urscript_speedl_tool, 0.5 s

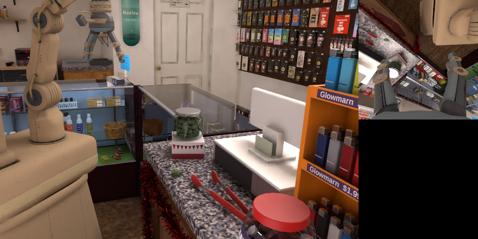R -221 80 917, 0 100 0, -90 0 43, 106, tips 0 -63 122, 10 62 123, -10 62 123. Camera 423, 0 28 96, 100 -1 0

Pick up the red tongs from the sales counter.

speedl(in_tool([0.083, -0.141, 0.080, 0.03, 0.54, -0.35]), a=5)
rq_move(70)
set_thumb([0.000, 0.035, -0.001])
set_index([0.000, -0.038, -0.001])
set_middle([0.000, -0.038, -0.001])
